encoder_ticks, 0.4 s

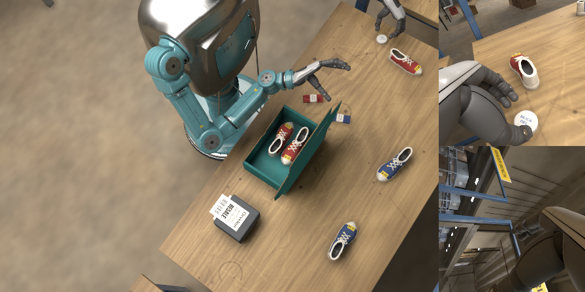R joints 40 18 -74 111 -66 -45 39, 494 66 1025, 99 7 -12, 3 76 65, 96, tips 15 -12 123, 21 106 124, 4 106 125. L joints 71 76 -95 83 126 -22 -14, 502 428 847, 1 -42 -91, -100 -2 0, 41, tips 15 -19 124, 21 -75 125, 4 -75 126. Torso joints 308. Base. Camera 704 -594 2398, -28 19 -94, 80 59 -12
2498,2249,1210,3306,1293,1532,2494,96,15,-12,123,21,106,124,4,106,125,2856,2910,971,2987,3485,1793,1888,41,15,-19,124,21,-75,125,4,-75,126,308,0,0,2048

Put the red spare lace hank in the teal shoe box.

2654,2266,1042,3304,1353,1369,2608,96,15,-12,123,21,106,124,4,106,125,2857,2911,971,2988,3485,1793,1888,41,15,-19,124,21,-75,125,4,-75,126,308,0,0,2048
